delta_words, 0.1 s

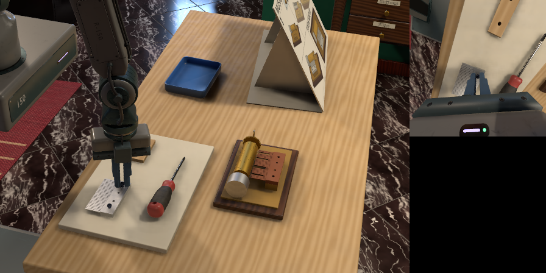R -135 860 1040, -1 100 0, 98 1 21, 8. Base. Camera 898, 2 58 81, 100 -4 0

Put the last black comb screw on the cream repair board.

R right 0 open 15 B500500500
